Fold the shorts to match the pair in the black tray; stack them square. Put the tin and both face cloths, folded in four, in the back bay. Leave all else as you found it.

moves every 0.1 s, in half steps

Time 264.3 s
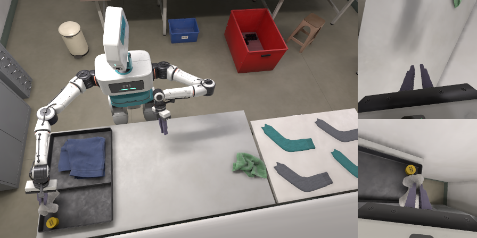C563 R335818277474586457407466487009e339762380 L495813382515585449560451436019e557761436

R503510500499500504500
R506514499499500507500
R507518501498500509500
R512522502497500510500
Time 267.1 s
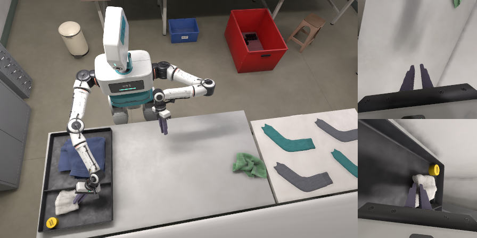C563 R366850281441568457427432493009e371780373 L495813382515585449560451436019e557761436

R512506502
R504504501
hold
hold
R502500501500500503510
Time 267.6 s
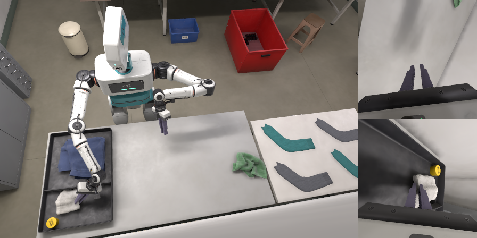C563 R367851281441568457427432493009e372781373 L495813382515585449560451436019e557761436

hold
hold
R500500500500502500515
R500498500
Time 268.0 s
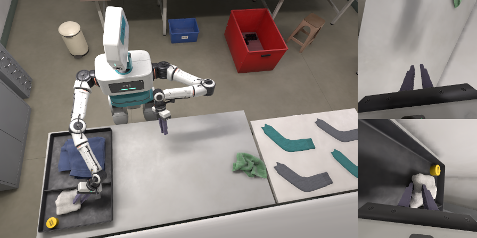C563 R367851281441568457427432493030e373781373 L495813382515585449560451436019e557761436

R503498500499500502500
hold
hold
R502500501
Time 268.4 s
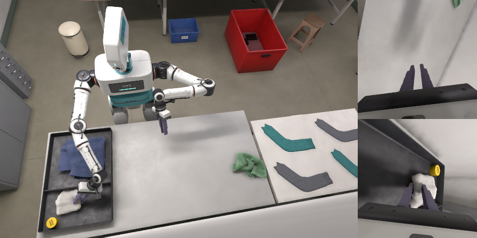C563 R368851281440567457428431493030e373781373 L495813382515585449560451436019e557761436

R504498501500500500503
R510494503
R517492504
R520492504500500500497
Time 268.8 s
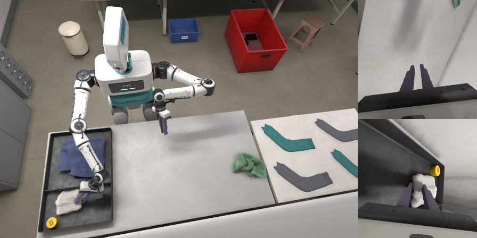C563 R371850282440567456428431493033e374781373 L495813382515585449560451436019e557761436

R519492505
R519492505
R522492505
R522492505
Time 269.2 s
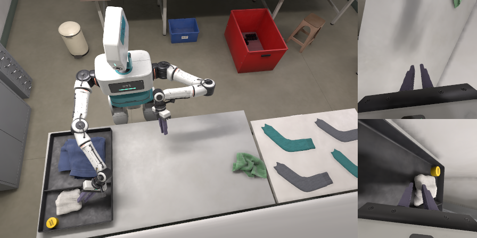C563 R375848283440567456428431493030e376780373 L495813382515585449560451436019e557761436

R519490505501500498500
R516478506503500490500
R513466506504500483500e470460496
R512460507505502478503
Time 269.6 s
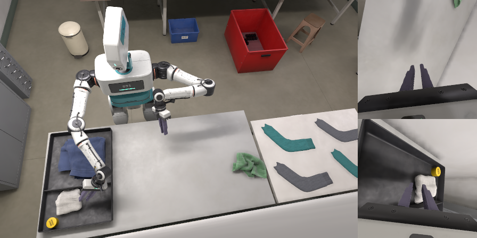C563 R378842285446573458422438492030e374775372 L495813382515585449560451436019e557761436

R515460507506502477500
R515460507506500477500
R511460506505500478506
R502458501505500481500
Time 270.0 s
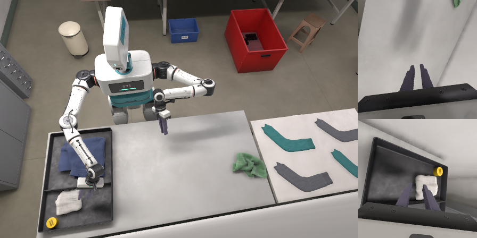C563 R381833286460583461412453490036e366768372 L495813382515585449560451436019e557761436

R494458495507500482505
R491456492508500481500
R489456494510500482504
R491454492508500484500
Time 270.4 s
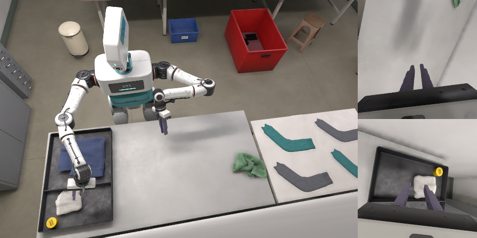C563 R379823284472590467407466487045e363764373 L495813382515585449560451436019e557761436

R491456492507500485505
R491456492507500482500
R491458492506500484500
R493474496505500491500
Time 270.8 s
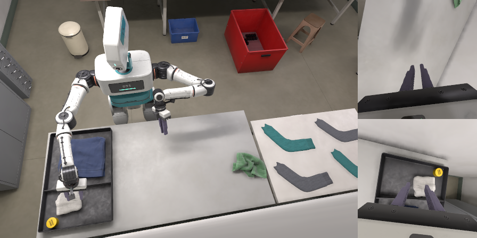C563 R377814283483594471403478486050e366760373 L495813382515585449560451436019e557761436

hold
hold
hold
R487506500497500497500
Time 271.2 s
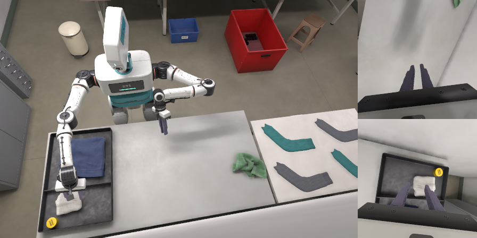C563 R377814283484594472403479486050e367760373 L495813382515585449560451436019e557761436

R472514500497500495500
R456522500496500492500e431508511
R449530499495498488500e423510512
R448536501496498486500
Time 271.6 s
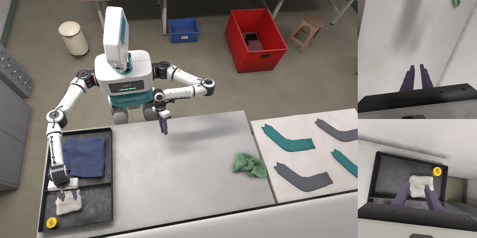C563 R367819283490594468402485486050e353762375 L495813382515585449560451436019e557761436

R450540501496500486500
R457540498494500485500
R464544499494500485500
R473544498493500486500
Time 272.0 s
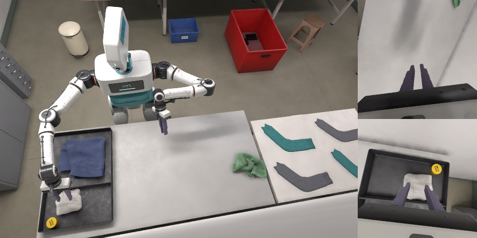C563 R358829283501593464401496486050e340767379 L495813382515585449560451436019e557761436

R478546498495498488500
R483552499
R486554499500500497500
R490558497
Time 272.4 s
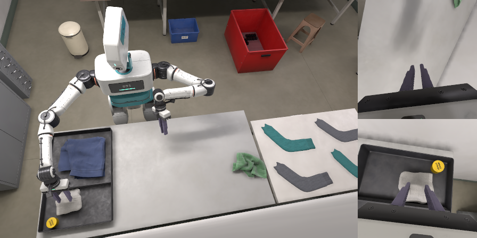C563 R354840282505593463401500486050e336774381 L495813382515585449560451436019e557761436

R491558498
R496548499
R498532499e504510498
R500518500
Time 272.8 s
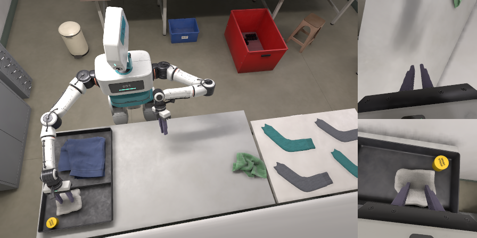C563 R354849282505593463401500485050e337778381 L495813382515585449560451436019e557761436

hold
hold
hold
R500504500
R500508500
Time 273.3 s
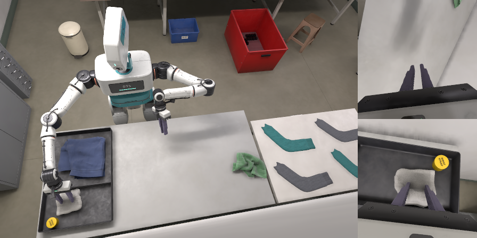C563 R354850282505593463401500486050e337778381 L495813382515585449560451436019e557762436

R500510500
R500512500
R500514500
R500514500
